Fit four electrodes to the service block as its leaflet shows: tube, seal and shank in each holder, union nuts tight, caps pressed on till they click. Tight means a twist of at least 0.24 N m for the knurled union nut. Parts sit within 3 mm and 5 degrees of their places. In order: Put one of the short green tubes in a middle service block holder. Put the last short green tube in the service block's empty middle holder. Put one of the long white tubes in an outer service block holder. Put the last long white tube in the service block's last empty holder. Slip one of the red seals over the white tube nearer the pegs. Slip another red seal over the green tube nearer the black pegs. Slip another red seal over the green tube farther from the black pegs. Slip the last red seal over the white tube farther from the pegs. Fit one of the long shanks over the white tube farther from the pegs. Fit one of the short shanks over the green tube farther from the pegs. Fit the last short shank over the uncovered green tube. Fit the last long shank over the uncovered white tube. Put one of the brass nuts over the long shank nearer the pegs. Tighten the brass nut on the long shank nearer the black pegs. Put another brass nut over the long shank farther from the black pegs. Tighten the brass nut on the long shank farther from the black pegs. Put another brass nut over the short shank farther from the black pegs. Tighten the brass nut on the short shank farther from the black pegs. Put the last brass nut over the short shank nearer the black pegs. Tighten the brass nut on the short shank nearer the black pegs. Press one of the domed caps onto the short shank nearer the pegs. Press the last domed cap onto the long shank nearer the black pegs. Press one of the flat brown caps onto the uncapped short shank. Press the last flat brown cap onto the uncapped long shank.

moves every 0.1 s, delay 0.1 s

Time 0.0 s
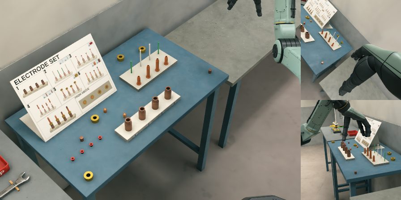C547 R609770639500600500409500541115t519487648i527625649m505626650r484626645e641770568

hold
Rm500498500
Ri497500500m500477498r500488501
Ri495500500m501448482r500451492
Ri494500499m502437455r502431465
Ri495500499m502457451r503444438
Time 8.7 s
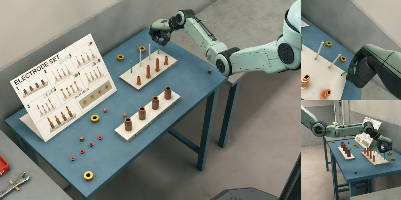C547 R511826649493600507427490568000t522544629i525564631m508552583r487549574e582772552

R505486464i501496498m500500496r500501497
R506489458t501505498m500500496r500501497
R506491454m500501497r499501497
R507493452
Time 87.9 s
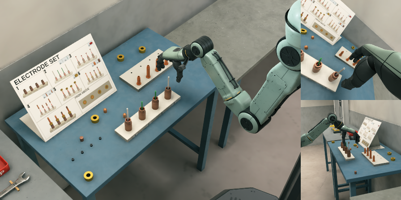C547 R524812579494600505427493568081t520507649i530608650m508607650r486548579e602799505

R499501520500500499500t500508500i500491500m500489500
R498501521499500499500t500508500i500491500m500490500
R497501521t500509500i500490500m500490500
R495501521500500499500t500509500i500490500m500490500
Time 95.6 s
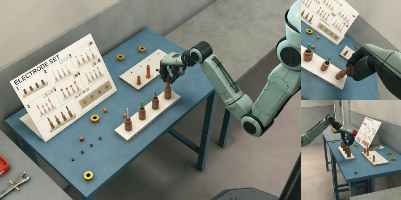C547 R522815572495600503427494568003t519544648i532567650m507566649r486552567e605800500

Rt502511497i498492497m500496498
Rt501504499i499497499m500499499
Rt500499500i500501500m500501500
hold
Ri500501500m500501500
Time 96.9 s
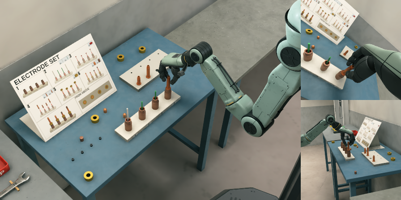C547 R522815572495600503427494568017t519538648i532574650m507574649r486550571e605800500

R500476500t500496501i500504500m501505501r500500505
R500473503i500504500
R500480512m500502500r500500502
R500490522
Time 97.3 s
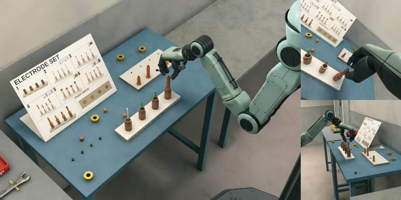C547 R523805572495600503427494568024t519535649i531578650m508578650r486549578e601799504

R500500533499500499500
R499507541
R499512547499500499500
R500516550
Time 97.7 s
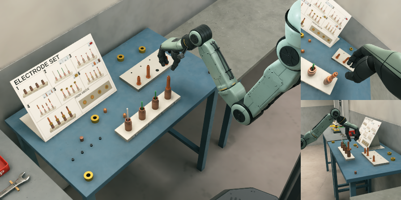C547 R522804586496600502427496568025t519534649i531579650m508579650r486549579e596797513

R500518550500500499500
R500519550500500498500
R500520550
R499521547501500499500
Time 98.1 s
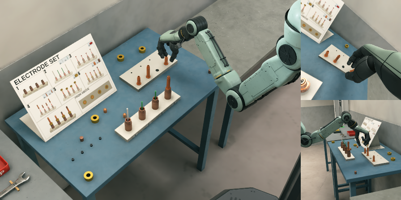C547 R522812608498600500427499568025t519534649i531579650m508579650r486549579e592791526

R499520541
R500518533501501500500
R500515521501501500500
R500511511
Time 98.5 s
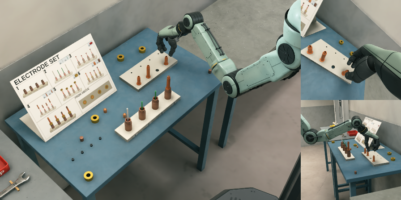C547 R522821626500600499427501568025t519534649i531579650m508579650r486549580e589785538

R500506504
hold
R500501500
hold
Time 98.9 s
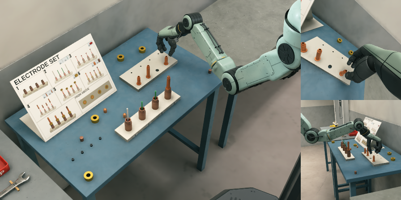C547 R522824629500600500427500568025t519534649i531579650m508579650r486549579e588784539

hold
R499505500
R499510500t500504500i500498500m500498500
R500517500t500507500i500494500m500494500
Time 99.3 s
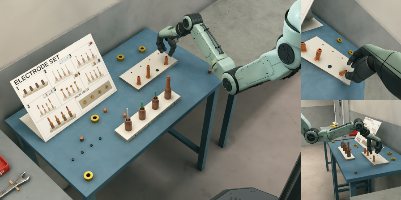C547 R521825630500600500427500568025t519534649i531579650m508579650r486549580e588784539

R500522500
R500521500t500506500i500494500m500494500
R500516500t500506500i500494500m500494500
R500511500t500500499i500494500m500494500
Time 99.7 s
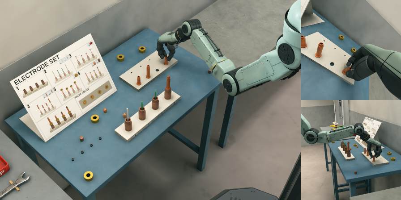C547 R521833630500600500427500568012t519541649i531573650m508572650r486549580e589785538

R500507500i500498499m500494499
Rt501509497i499497498m500498498r500500499
Rt502518495i499495498m500497497r500500496
hold
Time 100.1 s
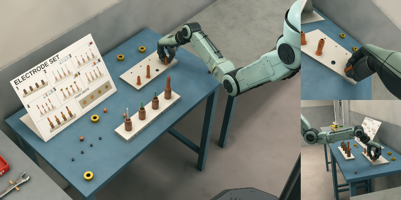C547 R521837630500600500427500568007t519541648i531568650m508566650r486549579e589785538

Ri498493498m500496498r500500496
Rt502515496i498491497m499494498r500500497
Rt502515495m499493497r500500497
R500500500t502517494i498490496r500501497
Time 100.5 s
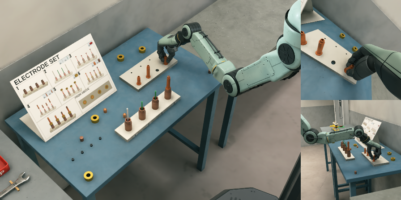C547 R521837630500600500427500568005t519545648i531570650m508568649r486549574e589785538

R500494500r500501497
R499486500r500501497
R499478498i497489496r500501497
R499474495
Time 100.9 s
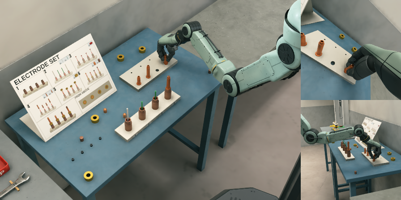C547 R521834630500600500427500568003t519546648i532570650m508566649r486550570e589785538

R498474489
R496476483t503516495i498488496r500501499
R494477475
R493478467
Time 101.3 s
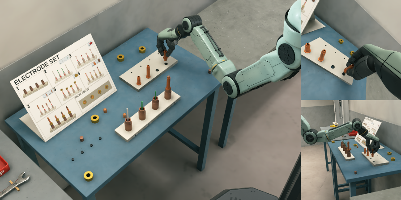C547 R520823625500600500427499568003t519546648i531570650m507566649r486551568e589786536

R492480461
R492482457
R491484455
R490486454
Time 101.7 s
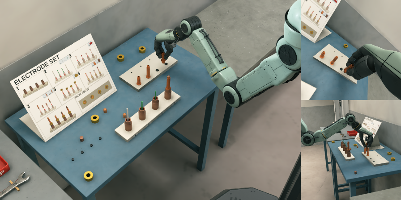C547 R517814608499600501427499568002t519547648i532570650m507566649r486551567e589791527

R490487453
R490488453i496487496m500496499
R490489453
R490489453
